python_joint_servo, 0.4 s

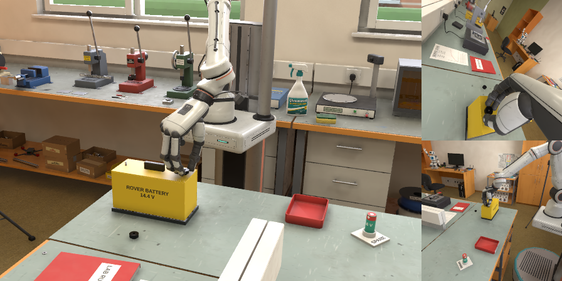R joints -30 15 114 -62 42 78, 600 216 159, 0 1 -100, 94 -35 0, 19, tips 22 47 177, 34 86 177, 9 87 178, -14 60 80, -31 60 72. Torso joints 525. Base. Camera 1651 927 686, -81 -48 -33, -52 85 2
arm.servo_j([-0.532, 0.254, 1.996, -1.075, 0.739, 1.364])
arm.gripper.move(0.019)
arm.move_thumb(0.022, 0.047, 0.177)
arm.move_index(0.034, 0.086, 0.177)
arm.move_middle(0.009, 0.087, 0.178)
arm.move_ring(-0.014, 0.060, 0.080)
arm.move_little(-0.031, 0.060, 0.072)
torso.move(0.525)
base.move(0.000, 0.000, 0.000)

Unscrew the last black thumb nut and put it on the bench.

arm.servo_j([-0.615, 0.480, 1.662, -1.093, 1.425, 1.642])
arm.gripper.move(0.024)
arm.move_thumb(0.022, 0.045, 0.177)
arm.move_index(0.034, 0.089, 0.177)
arm.move_middle(0.009, 0.090, 0.178)
arm.move_little(-0.030, 0.059, 0.073)
base.move(0.000, 0.000, -0.001)
